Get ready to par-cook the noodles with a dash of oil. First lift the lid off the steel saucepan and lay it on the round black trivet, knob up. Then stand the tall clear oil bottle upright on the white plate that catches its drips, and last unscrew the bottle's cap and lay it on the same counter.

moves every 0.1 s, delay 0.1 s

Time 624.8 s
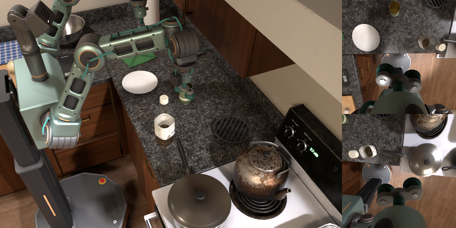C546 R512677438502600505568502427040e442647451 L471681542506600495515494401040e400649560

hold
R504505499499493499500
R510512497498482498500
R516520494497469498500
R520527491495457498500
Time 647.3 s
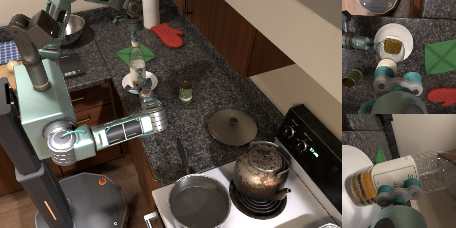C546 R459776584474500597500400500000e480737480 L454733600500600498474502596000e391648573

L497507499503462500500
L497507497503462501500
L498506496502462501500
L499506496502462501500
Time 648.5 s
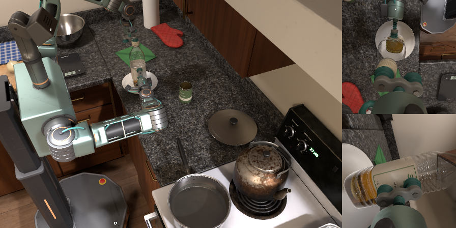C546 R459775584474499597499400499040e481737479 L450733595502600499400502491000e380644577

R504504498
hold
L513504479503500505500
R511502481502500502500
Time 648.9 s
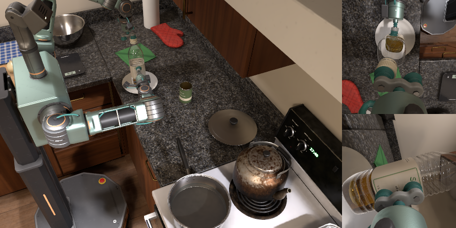C546 R457776589474502597499400502040e484734473 L447733599504600498400503491000e380643573

L507504486
R501502499 L500504500
L495505510
hold
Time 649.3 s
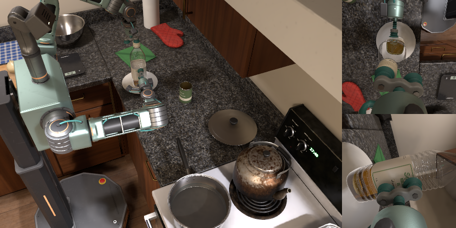C546 R460775583474499597500400499040e485735471 L451733593501600502400502492000e383643570

hold
R504501495
L502504498
R500501501
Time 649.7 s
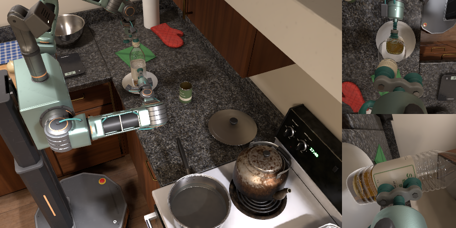C546 R460776584474500597500400500040e484735471 L451733594502600501400502491000e382643570

R500501501
R503501498
R505501496 L501504499
R503500497
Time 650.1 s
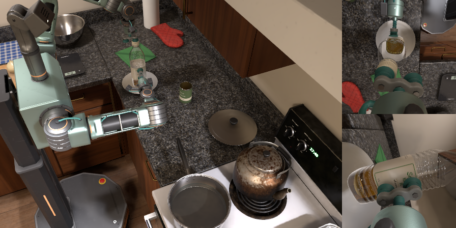C546 R460776584474500597500400500040e485735470 L450733595502600500400502491000e382643571

hold
hold
R500501501
hold
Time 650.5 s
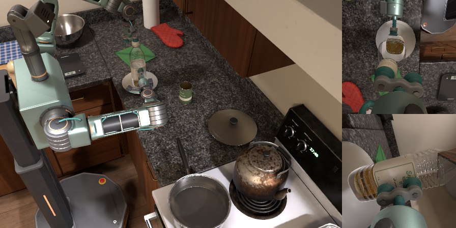C546 R460776583474500597500400500040e485735470 L450733595502600500400502491000e382643570

hold
R503500494 L500505501
R505500485 L499507502
R507500473497502500500 L499508502
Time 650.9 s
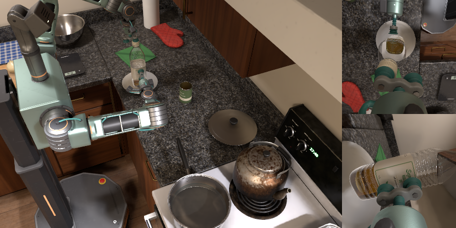C546 R461776581474500597500400500040e485734469 L450733595502600500400502491000e382643570

R511499463492505500500 L499509502
R513495457489507500500 L499510500500495503500
R513493455486508499500 L500510499499487503500
R514491456485508499500 L500510498499480503500
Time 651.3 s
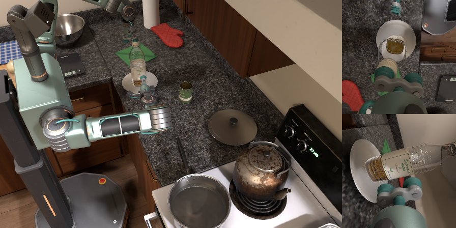C546 R466775564483512598500401512040e490725456 L450733594503600501401503486000e381643571

R514489457484509500500 L501510497499475503500
R514488457484510500500 L502510496499469503500
R514488457483510499500 L504510496498464503500
R515487457483509499500e483451465 L505510496498462502500
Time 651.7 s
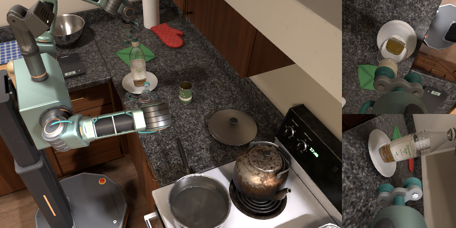C546 R471770545496534594502406534040e489705440 L451733592503600502414503448000e381643573

R515485457484510500500 L505510496498462502500
R515485457485510500500 L506510497497462502500
R515485459486508500500 L507510498497462502500
R513489467488506500500 L507511499497462501500
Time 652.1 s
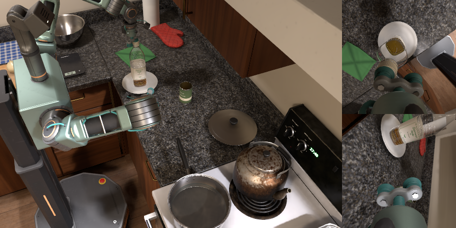C546 R477763525509553584508415553040e481685425 L453733590501600502455503411000e382645576

R509492477492505500500 L508511500497461501500
R506496488495503500500 L508511502497461500500
L508510502496462500500
L507510503495467500500e508512522
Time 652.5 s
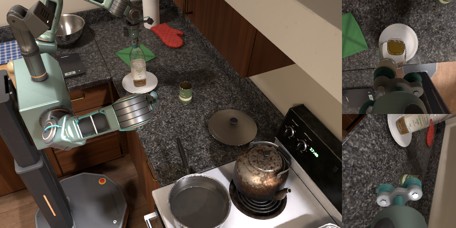C546 R480760516514561578511421560040e473676417 L456733589501600504510504401000e385647579

R502500502 L505510504495475500500e506514528
L502506503496485500500e503513527
L501499502496493500500e499509521
L500490502e496505515
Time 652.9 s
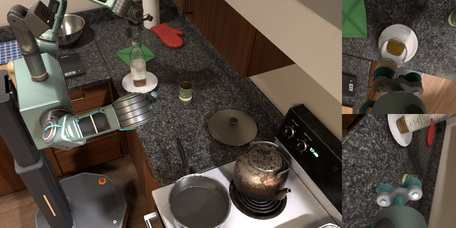C546 R480760517514562577511421561040e473675417 L458733590499600503540503409000e388651586

L500481501e494502510
L499480500e494500507
L499485499e496500505
L500491500e497501505
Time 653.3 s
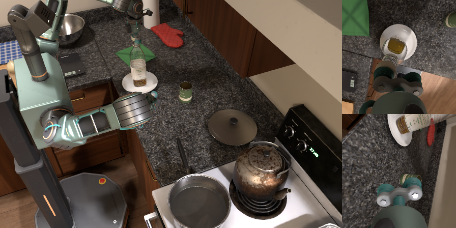C546 R480760517514562577511421561040e473675417 L458726590499600503541503409000e387651587

L501497501
L501500501496501499500
L500501500495500498500
hold
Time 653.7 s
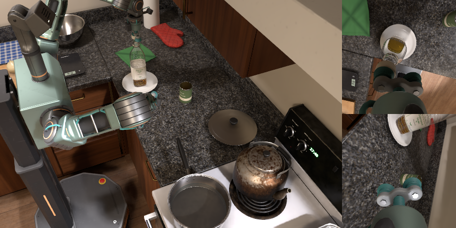C546 R481760517514562577511421561040e473675417 L458725590499600502540502408000e387651587

hold
L500500500496501499500
hold
hold
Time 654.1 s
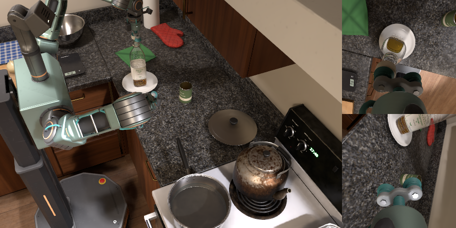C546 R480760517514562577511421561040e473675417 L458725590500600500540500408000e386651588

R498500502
R497500503
R498500502
hold
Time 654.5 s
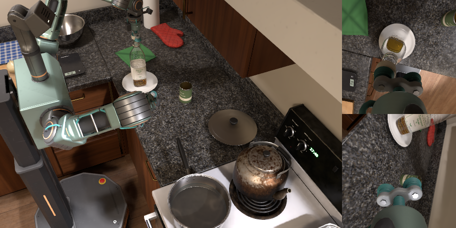C546 R480760517514562577511421561040e473675418 L458725590500600500540500408000e386651588

hold
L505500492
L511501483
R500500500 L517504472497505498500
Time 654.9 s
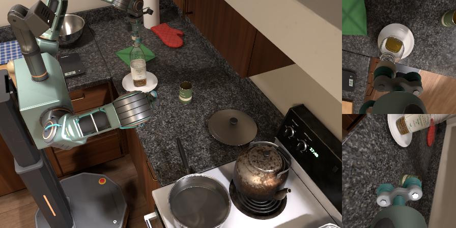C546 R480760518514562577511421561040e473675418 L459725588500600500540500408000e387651588

L521509464497509498500
L520521464497514499500
L517534468497517499500
L513543474496520498500
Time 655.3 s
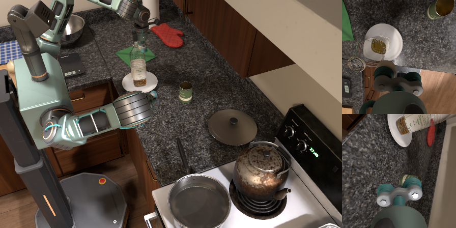C546 R480760517514562577511421561040e473675418 L468731574500600501525501403000e396653582

L509547479496521498500
L507549482497522499500
L506550484497523499500
L505550484497523499500
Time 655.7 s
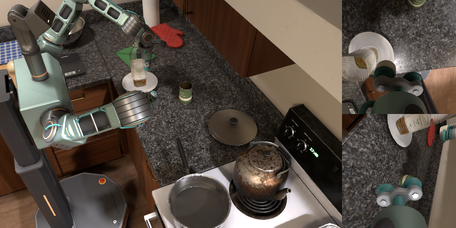C546 R480760518514562577511421561040e473675418 L472751564500600501494501400000e406660582

L505550485497523500500
L505550486497522500500
L505551487497521500500
L504550488497520500500
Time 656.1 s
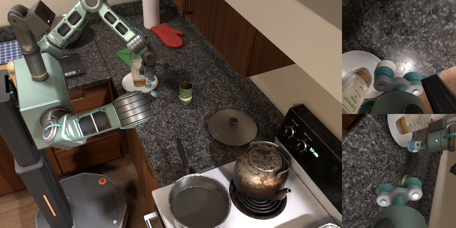C546 R480760517514562577511421561040e473675418 L475773558501600500462501408000e418670579

L503549490497519500500
L502543493497515501500
L501535497497511501500
L499524499497507501500
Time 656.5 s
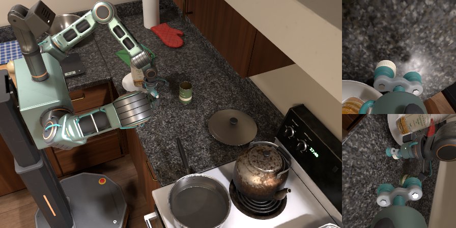C546 R480760517514562577511421561040e473675418 L476793554502600500440501420000e428681576

L499515500
L499511500
L499509500498500503500
L500507500
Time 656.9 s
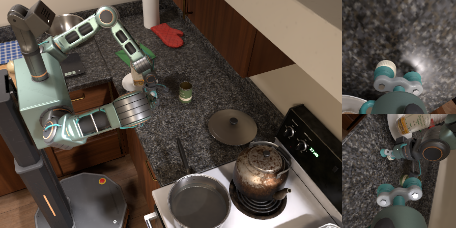C546 R479760517514562577511421561040e473675418 L476799554503600500437501422000e431687576

hold
hold
L499506500500500503530
hold
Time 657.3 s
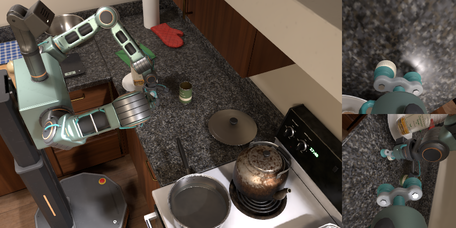C546 R479760517514562577511421561040e473675418 L476799554502600500437502422000e431687575

hold
hold
L500503501
hold
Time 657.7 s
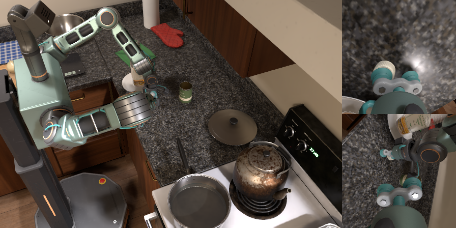C546 R480760517514562577511421561040e473675418 L476800554501600501437501423040e432687574

hold
hold
L500501501
L500494501
L500485501500500499500e493487499
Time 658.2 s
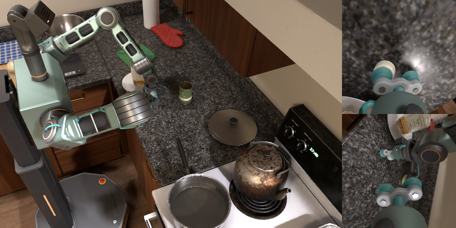C546 R480760517514562577511421561040e473675418 L476799554500600500437500423040e432688575

L500478501500500492500e487479503
L500475501500500485500
L499474501500500482500
L499476500500500481500
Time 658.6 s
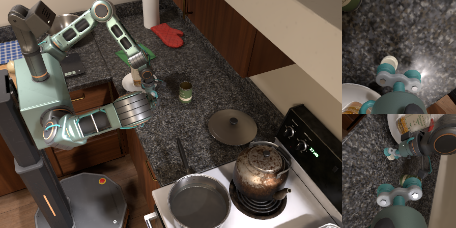C546 R480760517514562577511421561040e473675418 L476790554515599501437510423040e426680576

L500478500500500481500
L500479500500500481500
L500479500500500481500
L500479500500500481500
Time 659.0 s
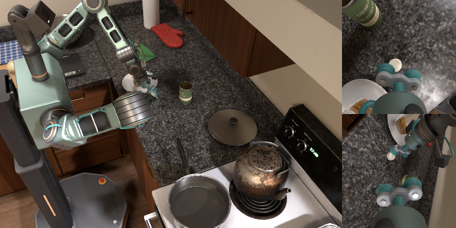C546 R480760517514562577511421561040e473675418 L476779554546589501444530423040e417670581

L500478500501500481500
L500478500501500482500
L500481500500500486500
L500486500500500490500
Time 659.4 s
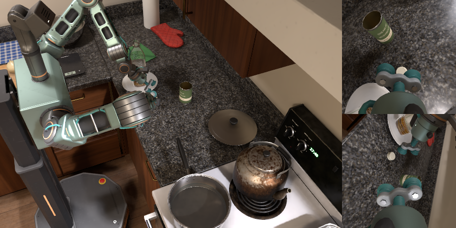C546 R480760517514562577511421561040e473675418 L476771554565576502453543423040e413666583

L500492500500500494500
hold
hold
hold
hold
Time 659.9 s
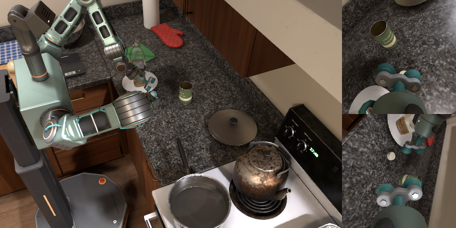C546 R480760517514562577511421561040e473675418 L476768554571571502456546423040e411665583

L500500500
L501500499
L501500498
L501500498
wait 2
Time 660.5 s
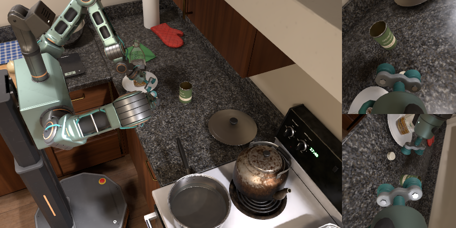C546 R480760517514562577511421561040e473675418 L476768553571571502456546423040e411665583

hold
hold
hold
hold
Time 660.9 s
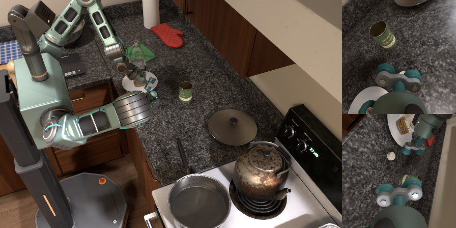C546 R480760517514562577511421561040e473675418 L476768553571571502456546423040e412665583

hold
hold
hold
hold
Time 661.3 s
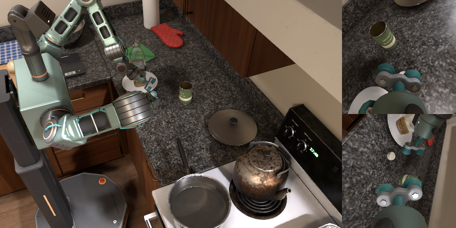C546 R480760517514562577511421561040e473675418 L476768553571571502456546423040e412665583

done
